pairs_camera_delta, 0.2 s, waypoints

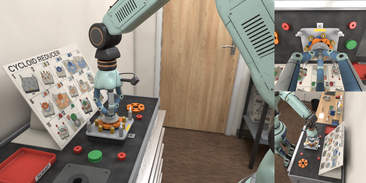R -93 66 718, 0 93 37, -69 27 -67, 14, tips 0 -16 146, 12 8 146, -13 8 146. Base. Camera 1380, 0 -93 -37

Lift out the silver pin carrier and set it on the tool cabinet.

position x=+0 y=-2 z=-1 grip=-14 thumb thumb_x=+0 thumb_y=+13 thumb_z=-6 index index_x=-16 index_y=-10 index_z=-9 middle middle_x=+16 middle_y=-11 middle_z=-9
